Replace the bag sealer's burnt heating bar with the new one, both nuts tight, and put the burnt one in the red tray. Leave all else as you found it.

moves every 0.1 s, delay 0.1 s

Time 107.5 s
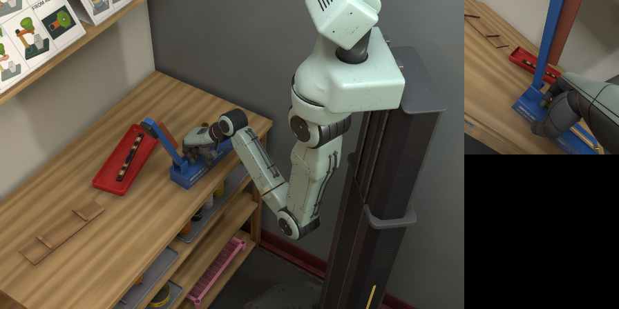C547 R466865580500600500416500554023t519524648i521580649m508552590r486549580e541843505

R496501517i498507501
R510500518i499505501
R520499515
R524500508i499497500
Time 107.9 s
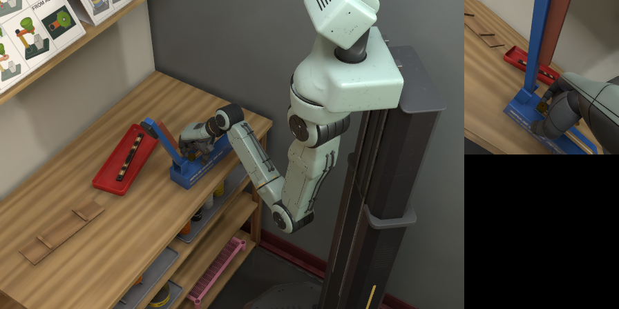C547 R465865587500600500415500553030t519524648i519594651m508552590r486549580e538843510

R523500498i500493499
R516500488i501492499
R504500482i501493499
R491500481i500495500
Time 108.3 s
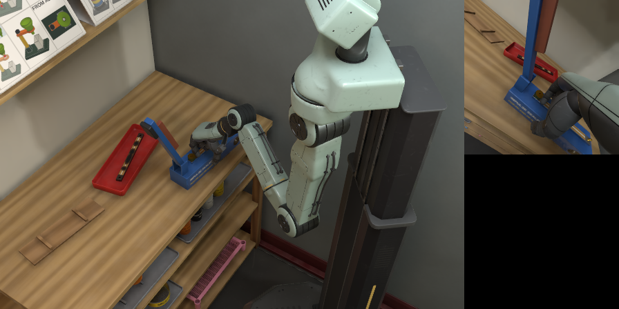C547 R473865585500600500416499554027t519524648i519589650m508552590r486549580e541843506

R480501484i500498500
R475501492
R476501501i499505501
R485501512i499507501
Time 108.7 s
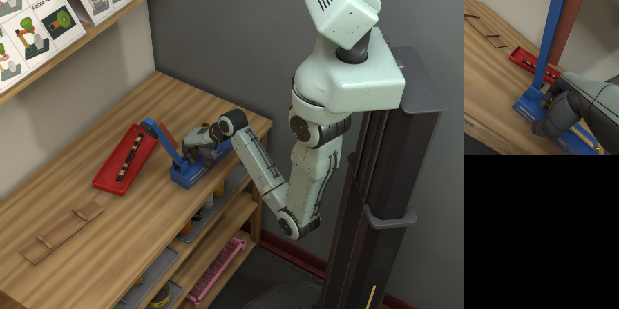C547 R465865580500600500416500554023t519524648i520581649m508552590r486549580e541843505

R496500518i499506501
R509499518
R520500515i499502500
R525500508i499497499
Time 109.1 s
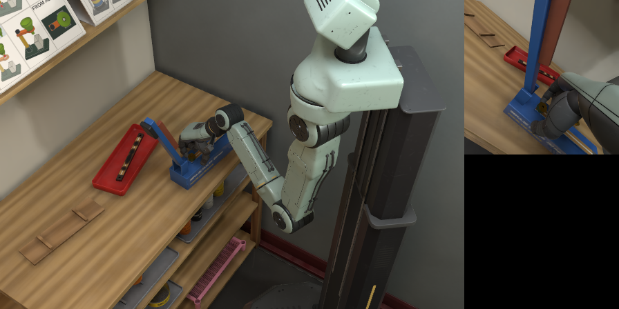C547 R465865587500600500415500553030t519524648i519594651m508552590r486549580e538843510

R524500498i500493499
R515500488i501491499
R504500482
R491500482i500495500
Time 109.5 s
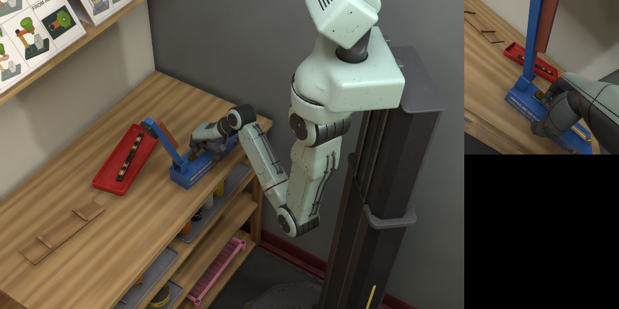C547 R473865585500600500416499554027t519524648i519588650m508552590r486549580e541843506

R481501485i500498500
R476501493i499502500
R476501502i499505501
R485500512i499507501
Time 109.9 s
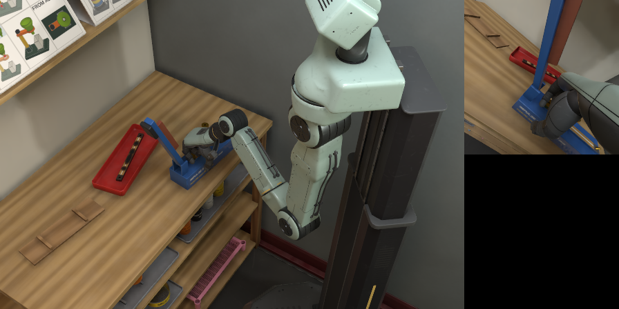C547 R466865580500600500416500554023t519524648i520580649m508552590r486549580e541843505

R496500518i499507501
R509500519
R520500516
R525500507i499497499
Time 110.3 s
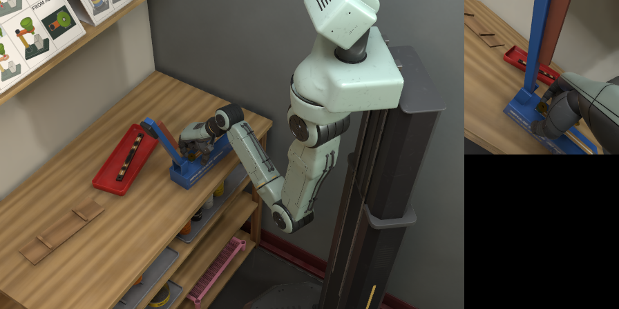C547 R465865587500600500415500553030t519524648i519594651m508552590r486549580e538843510

R523500497i500493499
R515500488i501492499
R504500482i500494499
R491500481i500496500
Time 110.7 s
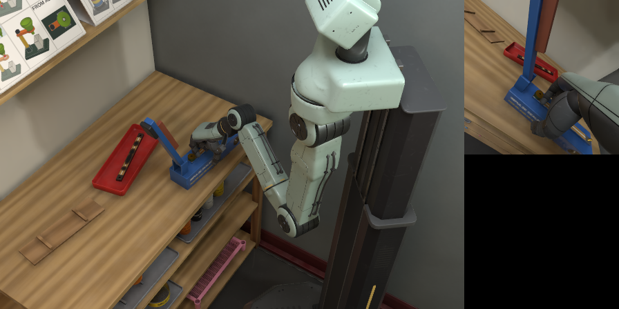C547 R473865585500600501416499554027t519524648i519588650m508552590r486549580e541843506

R480501483i500498500
R475501492
R476501502i499505501
R485500512i499507501
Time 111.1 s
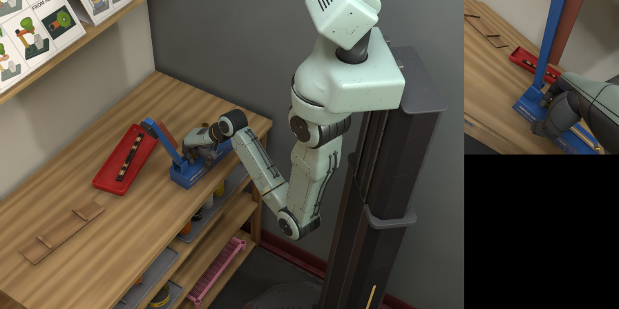C547 R465865580500600501416500554024t519524648i520582649m508552590r486549580e541843505

R496500518i499506501
R502500517
R504499512
R503499507
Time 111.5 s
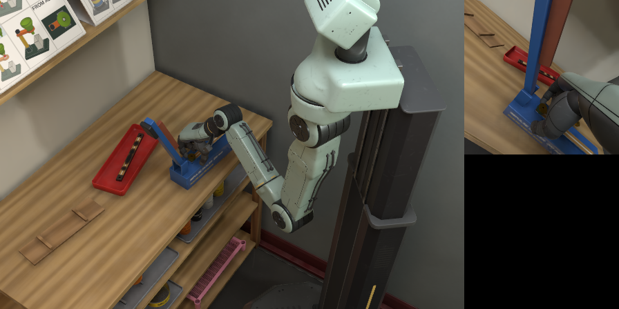C547 R463865587500600500415500553027t519524648i519590650m508552590r486549580e537843510

R501500502i500498500
hold
hold
R496500501500493500500t500501500i500497499
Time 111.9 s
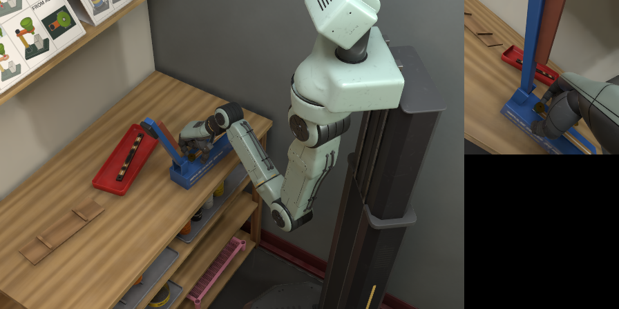C547 R464865588500600500416500554027t519524648i519589650m508552590r486549580e537843511

R493501502500485500500t500504500i500498499
R493501502500482500500t501503500i501495499m500500499r500500499
R496500502500482500500t501507499i501492499m500500497r500500496
R498499501499482500500t500501500i500499500m500501500r500499500
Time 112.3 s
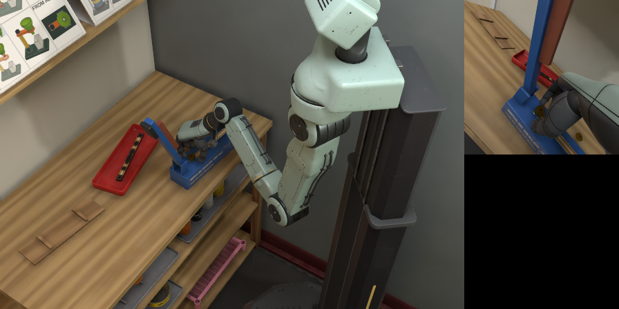C547 R461866589500600500406500534022t520527648i520585649m508552589r486549579e535842515

R500500500499483500500t500502501i500499501r500500501
R500500500500483500500t500502500i500499500m500500501r500500501
R500500500500484500500t500499500i500501500m500500501r500500501
R500499501500491500500t500501500i499500500
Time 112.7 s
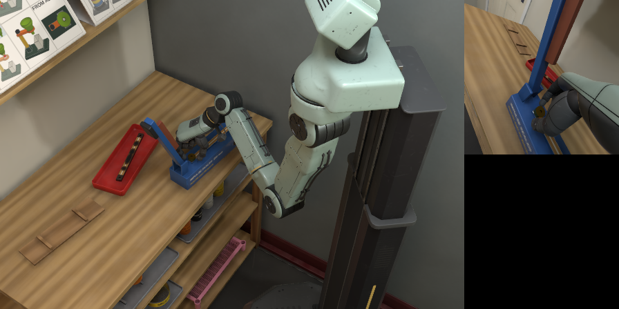C547 R461866589500600500400500508018t520531648i521582650m508552589r486548579e532841522

Rt500506499i500495499m500500499r500500499
Rt499500500i500501500m500500501r500501500
Rt499500500i500499500m500500501
Rt500502501i500499501r500500501
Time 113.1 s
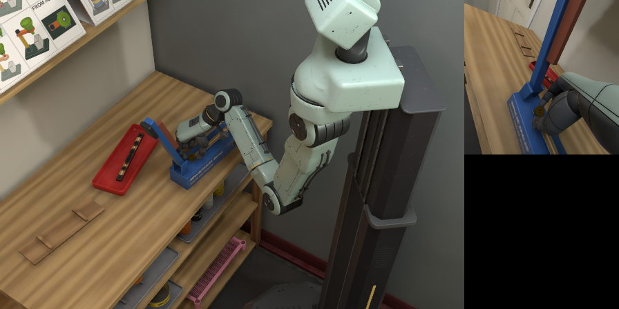C547 R461865589500600500400500503016t519532648i520582649m508552589r486549579e531840524

Ri500494501
Rt500504500i500496500
Rt500504500i500495500
Rt500504499i500496499m500500499r500500499
Rt501510497i502490497m500500497r500500497
